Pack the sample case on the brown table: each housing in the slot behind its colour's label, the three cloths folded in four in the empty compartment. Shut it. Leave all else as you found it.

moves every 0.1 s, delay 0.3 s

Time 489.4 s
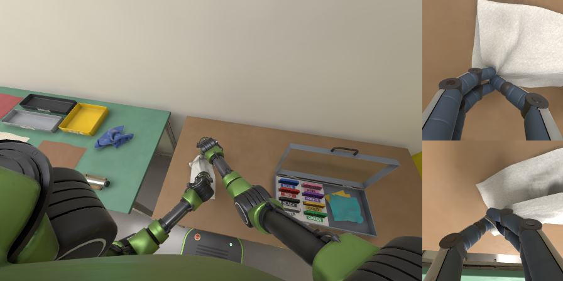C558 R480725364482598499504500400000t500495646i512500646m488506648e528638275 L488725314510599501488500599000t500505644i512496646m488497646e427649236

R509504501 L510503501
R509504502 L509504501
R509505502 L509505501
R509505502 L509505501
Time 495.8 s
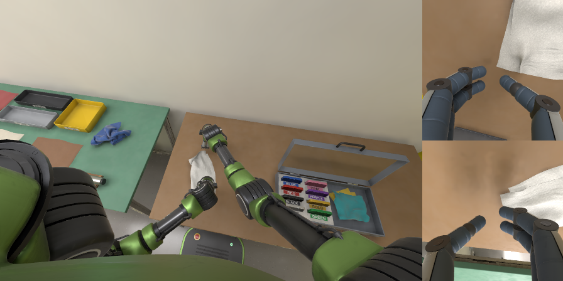C558 R484710377481598507502507400019t500482646i512517647m488518647e529635279 L494710302514599497488505599019t500519645i512483647m488483647e420647234

L498496500
hold
hold
hold
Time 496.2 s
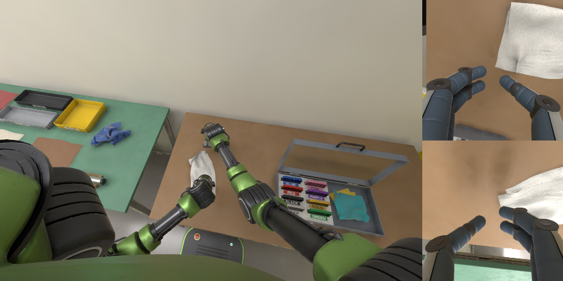C558 R487707376481598506502507400019t500482646i512517647m488518647e531637277 L492707303515599497488505599019t500519645i512483647m488483647e419647232

R502499495500499500500t500497500i500503500m500502500 L497500500t500503500i500497500m500497500
R503499492t500496500i500504500m500503500 L493500502t500504500i500496500m500496500
R506499487499498500500m500504500 L488499504500499499500i500496500
R507500484498498500500t500497500i500503500 L484499505t500503500i500496500m500496500
R508500481498497500500t500498500i500503500m500503500 L482500507501499499500t500502500
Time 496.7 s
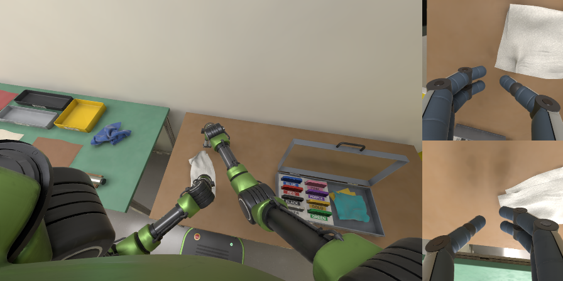C558 R487706376481598506502507400020t500481646i512518647m488518647e531638276 L491706303514599497488505599019t500519645i512482647m488482647e419647232

R506500481499497500500t500497500i500503500m500503500 L482500509501499499500t500503500i500497500m500497500
R506500480499497500500 L482500510
R505500480498497501500t500497500i500503500m500503500 L482500510500498499500t500503500i500497500m500497500
R505500480498497501500 L483500511
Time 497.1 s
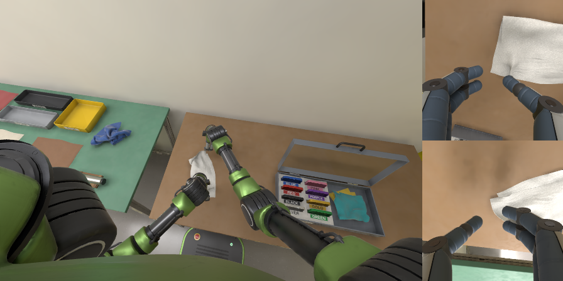C558 R489706370481598504505505400028t500477646i512522647m488522647e534641271 L485707306516599497487505599029t500523646i512477647m488477647e420646226

R504501480498497501500t500497500i500503500m500503500 L483501512501498499500t500503500i500497500m500497500
R502501480498497500500 L484501514
R501502480498497500500t500497500i500503500m500503500 L486501514501499499500t500503500i500497500m500497500
R500502480498497500500 L488501516501499499500
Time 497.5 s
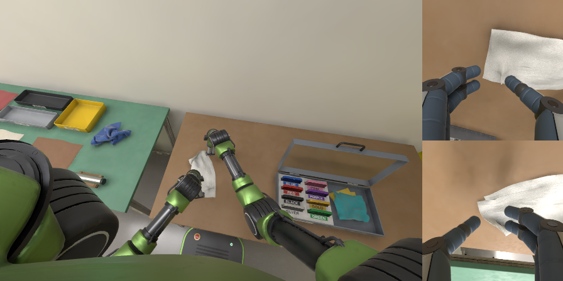C558 R491707364480598501509503400035t500474646i512525647m488525647e537644265 L479707310517598497486505599035t500527646i512475647m488474647e423645223

R500504480498497500500t500497500i500503500m500503500 L489503517501498499500t500503500i500497500m500497500
R499505481498497500500 L491504517501498499500
R499506481498497501500t500498500i500502500m500503500 L492506517500498499500t500502500i500498500m500498500
R499507482499497501500 L494507518500499499500
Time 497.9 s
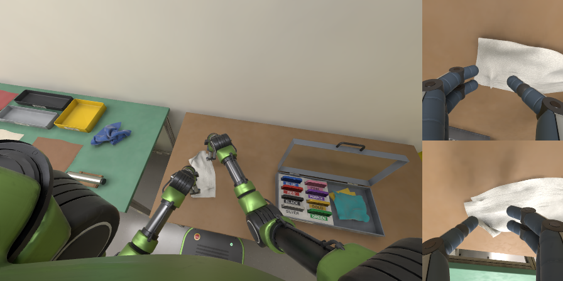C558 R491707358480598499512501401040t500471646i512528647m488528647e538646261 L474707315518598498485505599040t500529646i512472647m488472647e427646222

R499508481499497501500 L495508518501499499500
R498508482499497500500 L497509518501499499500
R498509482498498500500 L498510517
R498510482498498500500 L499510518501499499500
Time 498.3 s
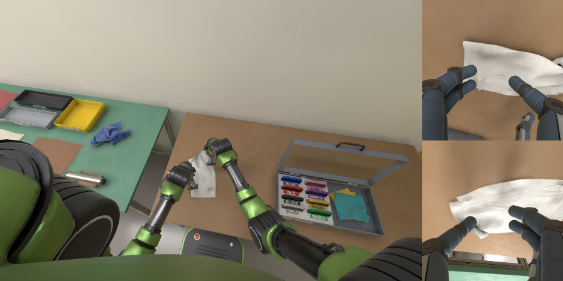C558 R491710351480598496516499401045t500469646i512530647m488531647e539647257 L471709321520598499483505598045t500532646i512470647m488470647e432647224

R498509482498498501500 L499510517500499499500
R498509483499497501500 L500509516500499499500
R498508485 L501508514500499499500
R498506488499498500500 L501507511
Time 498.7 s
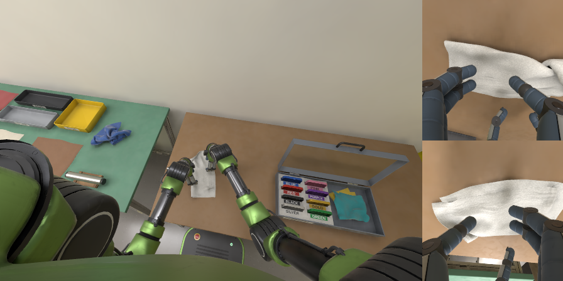C558 R490713345480598493519497402045t500468646i512530647m488531647e541649253 L470713328521598500482504598045t500532646i512470647m488469647e435649229

R498504491 L501505508501499500500
R499503494
L501501502
hold
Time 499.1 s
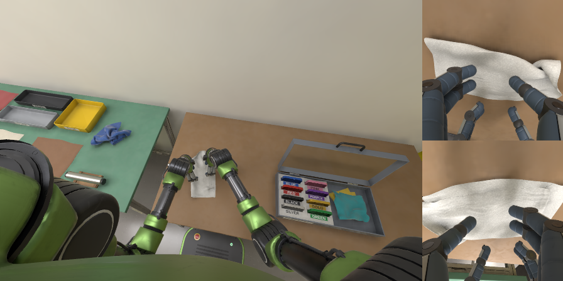C558 R489716340479597492522496402045t500468646i512530647m488531647e542649250 L470716333523597500481505598045t500532646i512470647m488469647e437650234

hold
hold
R501503500t500499500i500501500 L501503499t500501500i500499500m500499500
R501508500 L502507499
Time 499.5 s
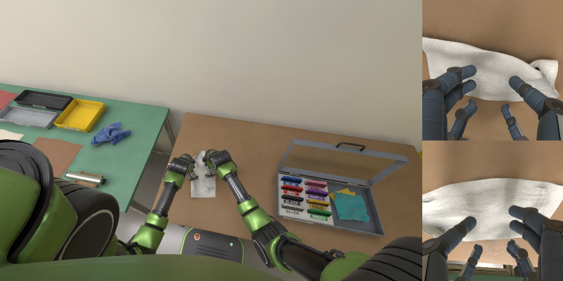C558 R489717338479597491522496403045t500468646i512530647m488531647e542650249 L470717335523597501480504598045t500532646i512470647m488469647e438650235

R502513500 L503512499
R502515499 L503515499500500499500
R502514500 L503514499
R502511500 L502511499
R501506500
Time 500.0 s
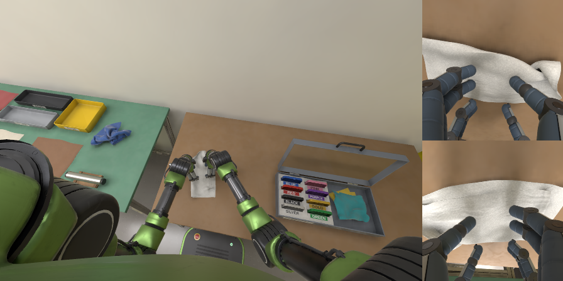C558 R489720339479597491522495403046t500468646i512531647m488531647e542649250 L471720335522597500480504598046t500532646i512469647m488469647e438650236

L501502499
hold
hold
R500501499 L500501499
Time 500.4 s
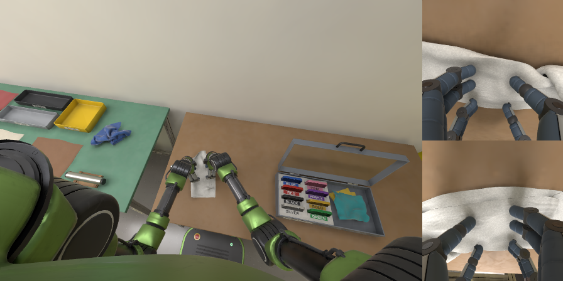C558 R489724339479597491522495403046t500468646i512531647m488531647e541649251 L471724335523597500480504598047t500533646i512469647m488469647e438650236

R500504499 L500504499
R500507498 L501506499
R499508498 L501507499
R499507499 L501506499
R499506499 L501505499
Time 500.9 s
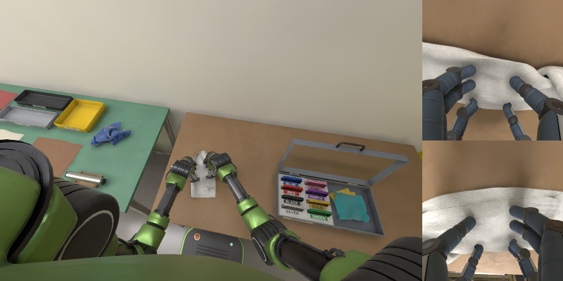C558 R489725339479597491522496403046t500468646i512531647m488531647e541649251 L471725335523597500480504598047t500533646i512469647m488469647e438651237

R500506498 L501504499
R500505498 L501504499
R500504498t500505500i500495500m500494499 Lt500495500i500505500m500506500
hold
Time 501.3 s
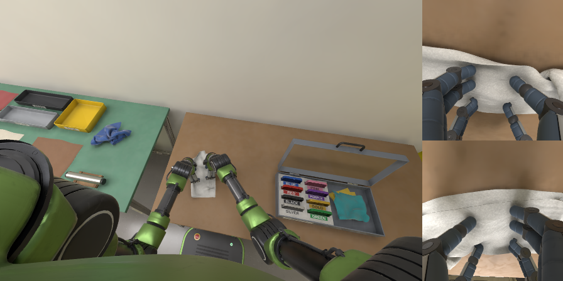C558 R489727339479597491522496403046t500468646i512532647m488531647e541649252 L472727335523597501480504598047t500533646i512469647m488469647e438651237

R500503498m500494500 L501503499t500495500m500506500
Rt500505500i500495500m500495500 Lt500495500i500505500m500506500
Rt500505500i500495500m500495500 L500503498t500495500m500506500
Rt500505500i500495500m500495500 Lt500495500i500505500m500506500
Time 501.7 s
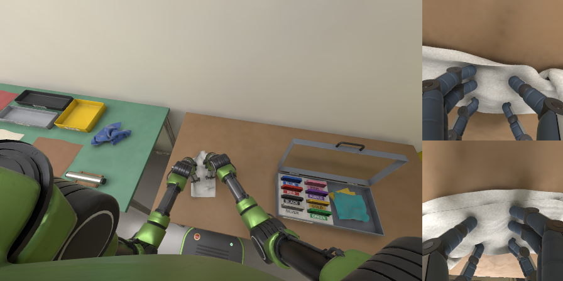C558 R489727340479597491522496403041t500471646i512531647m488527647e540649253 L472727336523597501480504598042t500530646i512470646m488472647e438651238

R501504498t500505500i500495500m500495500 Lt500495500m500506499
Rt500505500i500495500m500495500 Lt500495500i500504500m500506499
Rt500505500i500495500m500495500 Lt500495500i500504500m500506500
R501503498t500505500i500499500m500495500 Lt500495500i500504500
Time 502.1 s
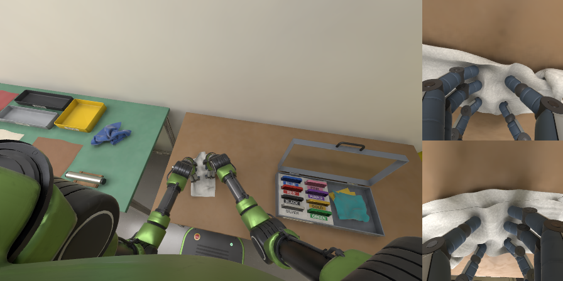C558 R489727339479597491522496403032t500476645i512529647m488522647e541649252 L472727336523597501480504598032t500525645i512473646m488479647e438651238

Rt500505500m500495500 Lt500495500m500505500
Rt500505500m500495500 Lt500495500i500504501m500506500
Rt500505500m500495500 Lt500495500m500506500
Rt500505500m500495500 Lt500495500i500504501m500506500
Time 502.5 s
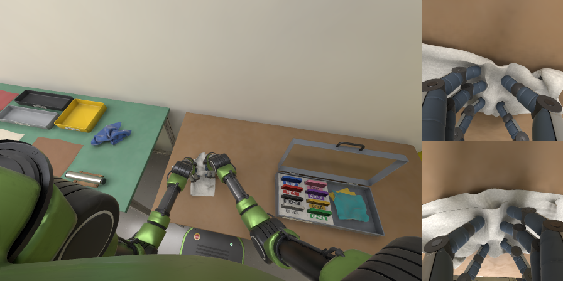C558 R489727339480597491522495403024t500481645i512528647m488516647e540649253 L472727336523597501480504598022t500520645i512476646m488485647e438651238

R500504499t500505500m500494500 Lt500495500i500504500m500506499
Rt500505500m500494500 Lt500495500i500504500m500506499
Rt500505500i500500501m500494499 Lt500495500i500504501m500506500
R501503498t500505500m500494499 Lt500495500i500504501m500506500
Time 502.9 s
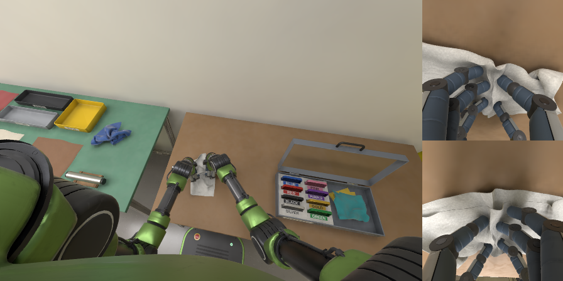C558 R489727339479597491522496403015t500487645i512528646m488511647e541649252 L472727335523597500480504598012t500514646i512479646m488490647e438651238

Rt500505500i500500501m500494499 Lt500494500m500506500
R501504498t500506499 Lt500494499i500505500
Rt500506499m500494499 Lt500498499i500505500m500504498
Rt500511495i500492498m500490495 Li500505500
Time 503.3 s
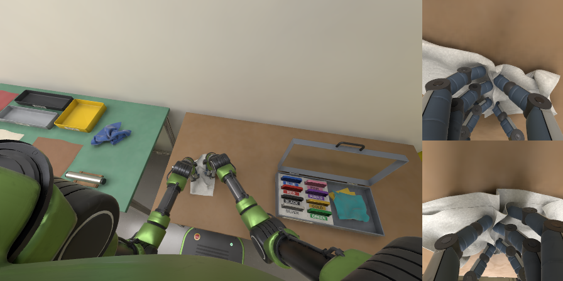C558 R489727340480597491522496403008t500492646i512528646m488506647e540649253 L472727336523597500480504598004t500510646i512483646m488494648e438651238

Rt500521488i500482495m500481490 Li500505500
Rt500529481i500475492m500473485 Li500505500
R501503498i500481494m500473485 Lt500489495i500506498m500511495
R501503498500500500500m500472485 L499503499t500478488i500514494m500519490
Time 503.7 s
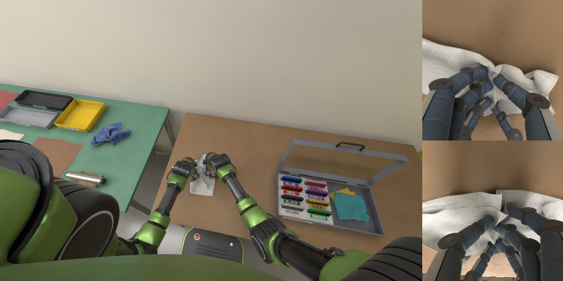C558 R489727340479597491522496403002t500495645i512522645m488507648e540649253 L472727336523597501480504598002t500510646i512486647m488495648e438651238

Lt500470481i500521490m500526485
hold
R501504497
L500503498
Lt500475484
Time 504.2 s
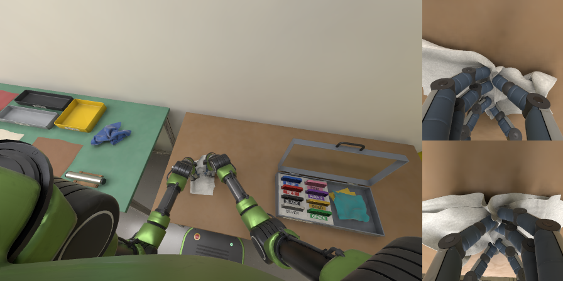C558 R489727339479597491522496403000t500496645i512515644m488507648e541649252 L472727335523597501480504598000t500507645i512489645m488494648e438651238

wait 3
L499504498
hold
hold
R501500498 L499500499
R501495498 L499495499
R501488498 L499488499
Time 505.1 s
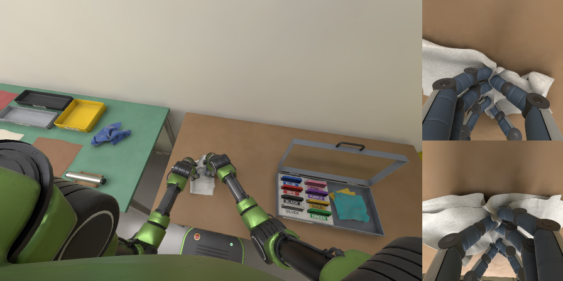C558 R489727340479597492522496403000t500496645i512515644m488507648e541649252 L472727336524597501480504598000t500505644i512491645m488494648e438651238

R501481498t500526483 L499482499
R501476498t500521487i500494498m500475487 L499478498500500501500t500480489i500512494m500523488
R501475498t500515492i500499500m500479491 L500477498t500485493i500508497m500519491
R501476498t500512495i500502501m500482493 L500477498t500489495i500505498m500515493
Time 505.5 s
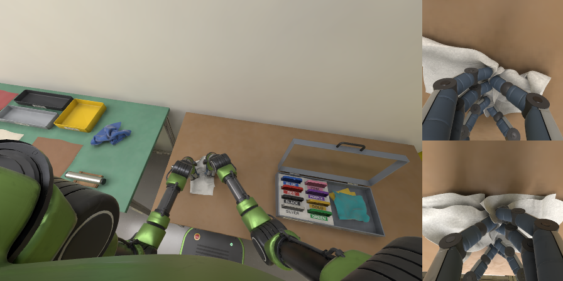C558 R489724339479597491522496403000t500498644i512513643m488508649e541649250 L472724335523597501480504598000t500505643i512491645m488494648e438651236

R502477499499500500500m500482492 L500477499
R502477499499501500500t500512494 L500477499499501500500
R502477499499502500500t500513494i500498500 L501477499
R503477497500502500500t500514493i500497499m500480491 L501477498500502501500t500487494i500506497m500517492
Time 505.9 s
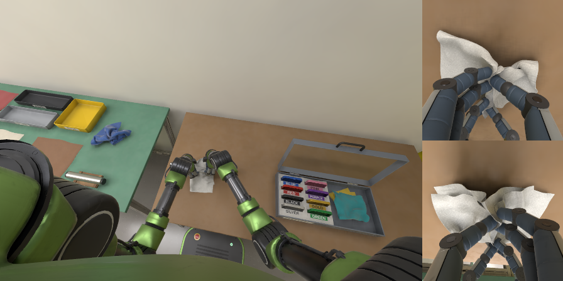C558 R489716339479597491522496403000t500498644i512515644m488508649e542650249 L472716335523597501480504598000t500505644i512491645m488494648e437650236

R504477496500502500500t500517491i500495498m500478489 L502477497500502501500t500485493i500509496m500519491
R505477496500502500500t500519489i500492497m500475488 L503478496500502500500t500482490i500511495m500521489
R505477495500502500500t500522486i500490496m500473486 L504478496500502500500t500480488i500513493m500523487
R506477495500502500500t500524484i500489495m500471484 L504478496500502500500t500477486i500515492m500526486
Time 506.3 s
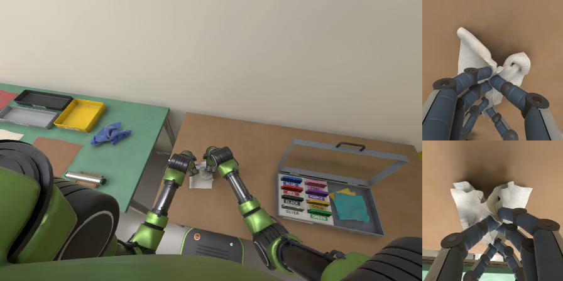C558 R490707338479597491520495402000t500499645i512515644m488508650e543650248 L472707335522597500482504598000t500505644i512491645m488493649e437650235

R507478494500502500500t500526482i500488495m500469483 L505478496500503500500t500475484i500517491m500528484
R508478494500502500500i500488495 L505479496
R508479494500503499500 L506479495500503500500
R509480493500504499500 L506480495500503500500
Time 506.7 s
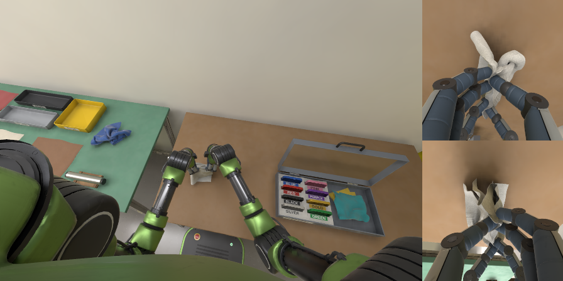C558 R491699336478597492517495402000t500499644i512513643m488509650e544650246 L474700334523597499484504599000t500504644i512491645m488494648e437650235

R510481493500505500500 L507481495500504501500
R511483492500505500500 L508482495500505501500
R512484492500506500500 L509483495500506500500
R513485492500506499500 L510485494500506500500
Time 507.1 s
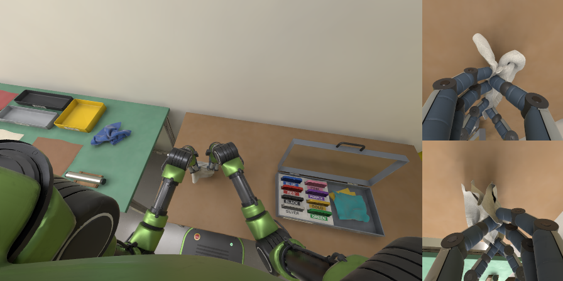C558 R493693335478597493514496401000t500499644i512513643m488509650e544651244 L476693333523597499488504599000t500504644i512491645m488494648e437650235

R514485491500506499500 L511485494500506500500
R515486491500506499500 L512486494500506500500
R515486491500506500500 L513486494500506500500
R516487491500506500500 L514487494500506501500
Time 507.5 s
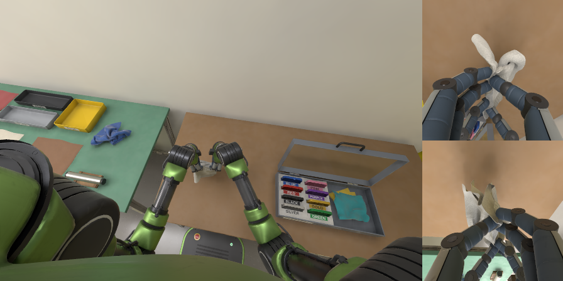C558 R497687332478597494507496400000t500499644i512513643m488509650e546651242 L479687331522597497494504600000t500504644i512491645m488494648e436650236

R517488490500505500500 L515488494500506501500
R517489490499505500500 L515488494500505500500
R517489490499505499500 L515489493500505500500
R518489490500505499500 L516489493500505500500
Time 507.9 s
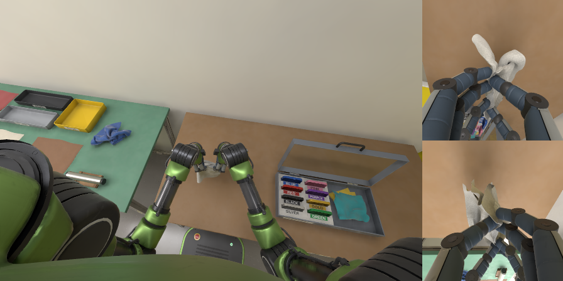C558 R503682329477597496499496400000t500499644i512513643m488509650e548652238 L485682329522598495503504600000t500504644i512491645m488494648e436651239

R518490489500505499500 L516490493499505500500
R519491489500505500500 L517490494500505500500
R519491489500505500500 L517490493500505500500
R519491490500505500500 L517491493500505500500
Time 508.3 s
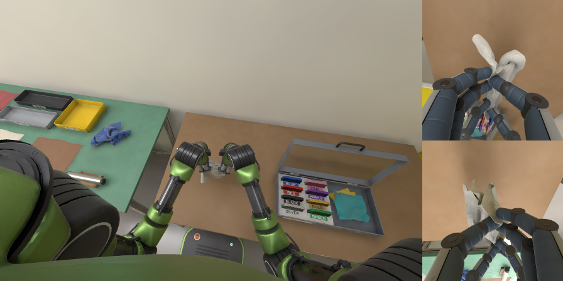C558 R508679326477597497494495400000t500499644i512513643m488509650e549652235 L490679327522597494508504600000t500504644i512491645m488494648e436651241

R519492489500505499500 L517491493500505500500
R518493489500505499500 L516492494500504500500
R516494490500504499500 L515493494500504500500
R513495492500503500500 L512495495500503500500
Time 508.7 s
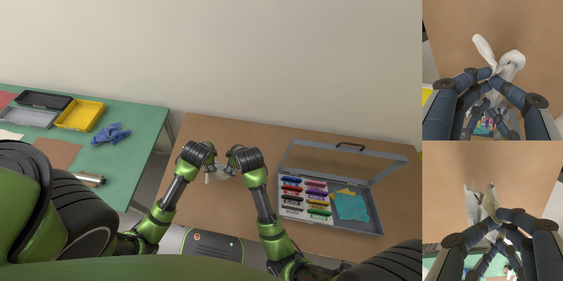C558 R514675323476597498488495401000t500499644i512513643m488509650e551652231 L496676325521597492514505599000t500504644i512491645m488494648e437651244

R510496494500502500500 L509496496
R507498496 L505498498500501500500
hold
hold
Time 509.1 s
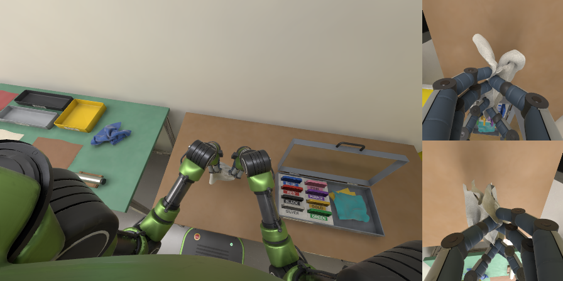C558 R519673320477597500483496401000t500499644i512513643m488509650e552652227 L501673323521597491519505598000t500504644i512491645m488494648e439652247

hold
hold
hold
hold
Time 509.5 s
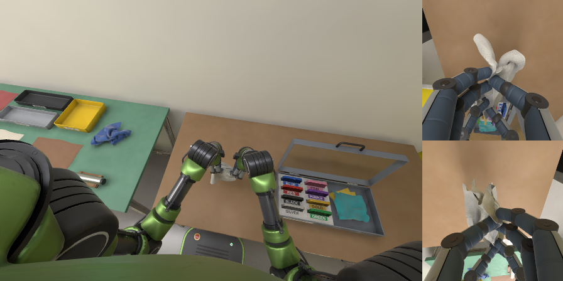C558 R520673320476597500483496402000t500499644i512513643m488509650e552652226 L502673323521597491519505598000t500504644i512491645m488494648e439652247

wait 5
B500499500
B500495500
B500489500
B500482500
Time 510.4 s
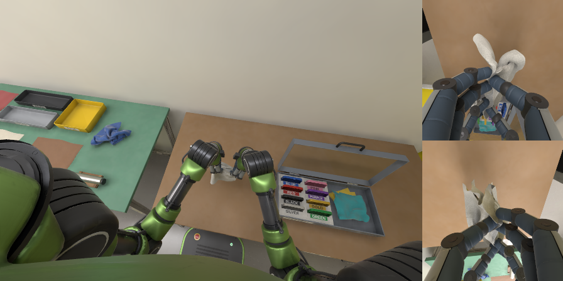C558 R520673320477597500483495402000t500499644i512513643m488509650e552652226 L502673323521597491519505598000t500504644i512491645m488494648e439652247

B500476500
B500471500
B500466500
B500460499
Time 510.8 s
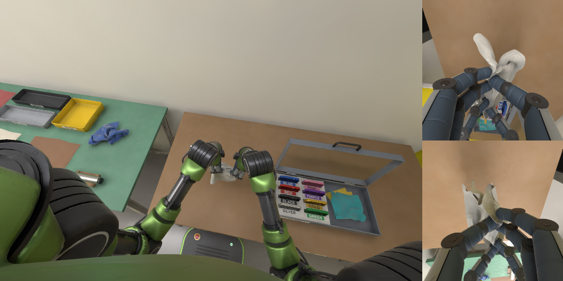C558 R521673319477597500483495402000t500499644i512513643m488509650e554652226 L503673323521597491519505598000t500504644i512491645m488494648e440652247

B499455499
B499451500
B500447500
B500443500
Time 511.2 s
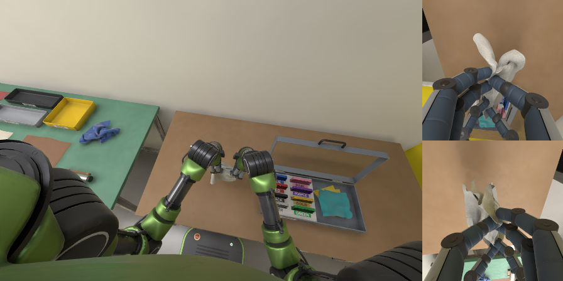C558 R520673319477597500483495402000t500499644i512513643m488509650e553652226 L503673323521597491519505598000t500504644i512491645m488494648e440652247

B500440500
B500437500
B500435499
B499433499
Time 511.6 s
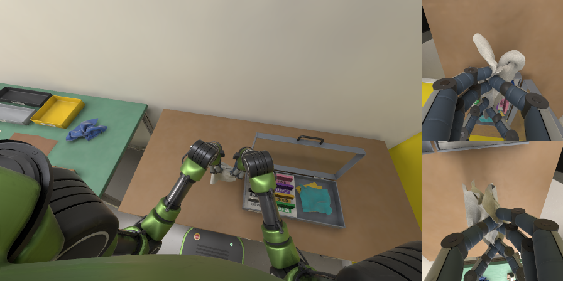C558 R520673320477597500483495402000t500499644i512513643m488509650e549652227 L503673323521597491519505598000t500504644i512491645m488494648e436652248

B499432500
B500431500
B500431499
B499432499
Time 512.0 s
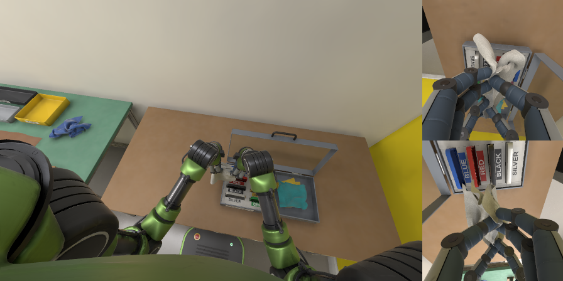C558 R520673320477597500483495402000t500499644i512513643m488509650e548652227 L502673323521597491519505598000t500504644i512491645m488494648e435652248

B499433500
B500435500
B500437500
B500439499
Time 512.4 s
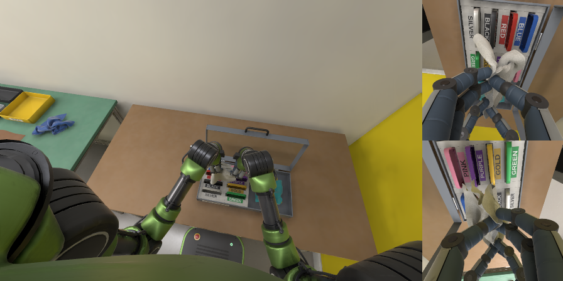C558 R520673320476597500483495402000t500499644i512513643m488509650e552652226 L502673323521597491519505598000t500504644i512491645m488494648e439652247

B500442499
B500446500
B499450500
B499455500
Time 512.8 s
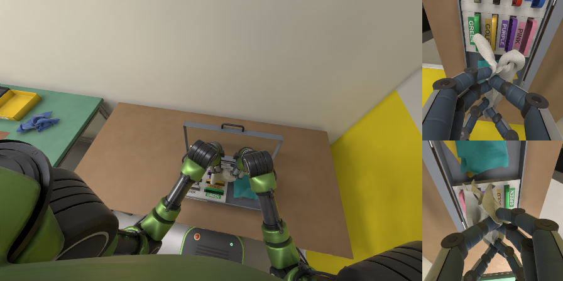C558 R520673320476597500483495402000t500499644i512513643m488509650e552652226 L502673323521597491519505598000t500504644i512491645m488494648e438652248

B500460500
B500465500
B500470500
B500476500
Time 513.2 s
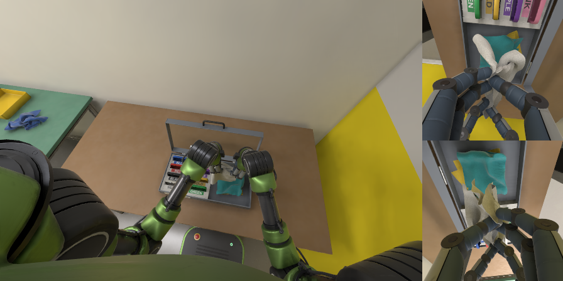C558 R520673320476597500483496402000t500499644i512513643m488509650e551652226 L502673323521597491519505598000t500504644i512491645m488494648e438652248

B500482500
B500488499
B500494500
hold
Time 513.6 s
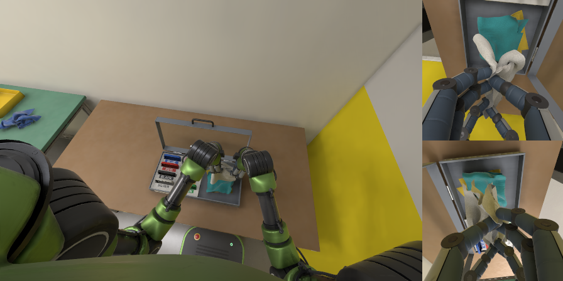C558 R519673320476597500483495402000t500499644i512513643m488509650e551652226 L502673323521597491519505598000t500504644i512491645m488494648e438652247

hold
hold
hold
hold
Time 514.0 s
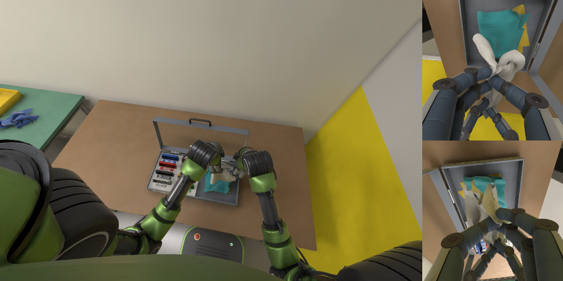C558 R520673320476597500483495402000t500499644i512513643m488509650e552652226 L502673323521597491519505598000t500504644i512491645m488494648e438652247

R501500499 L501500499
R500500501501500500500 L500500501501500500500
R500501504503500500500 L499501504503500499500
R500502508504500499500 L499502508504500499500
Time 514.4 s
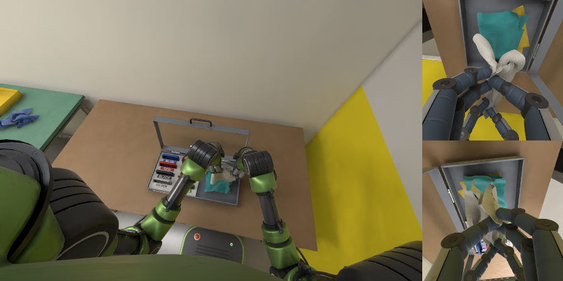C558 R520673320477597500483495402000t500499644i512513643m488509650e552652226 L502673323521597491519505598000t500504644i512491645m488494648e439652247

R500504511506500499500 L499504511506500499500
R499505513507500498500 L499505514507500499500
R500506515508500498500 L499506516508500499500
R500506516508500498500 L499506516509500499500
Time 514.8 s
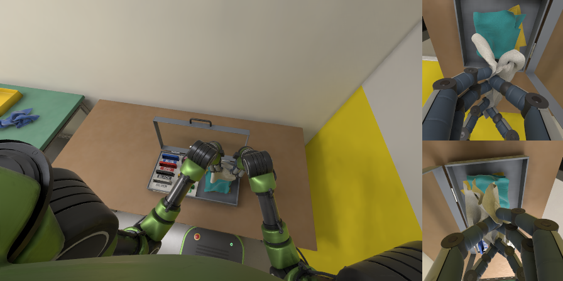C558 R520673322477597503483499401000t500499644i512513643m488509650e552652226 L502674325522597494519501598000t500504644i512491645m488494648e439652247

R500506517509500498500 L499506517509500498500
R499506517509500499500 L499505517509500498500
R500506516509500499500 L499505517509500498500
R500506516509500498500 L499506517509500499500
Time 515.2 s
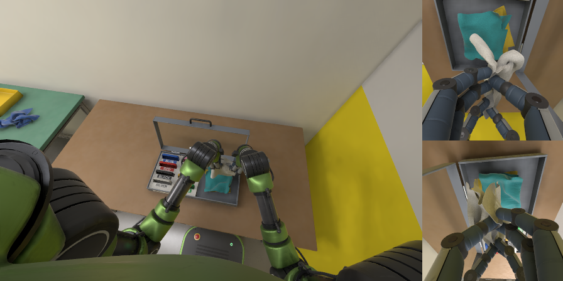C558 R520675328479597511483508402000t500499644i512513643m488509650e552652226 L502676331523597503520492598000t500504644i512491645m488494648e438652246

R500506516509500498500 L499506517509499499500
R499506516509500498500 L499506517509499499500
R499506516509500498500 L499506516508500498500
R499506516509500498500 L499506516508500498500
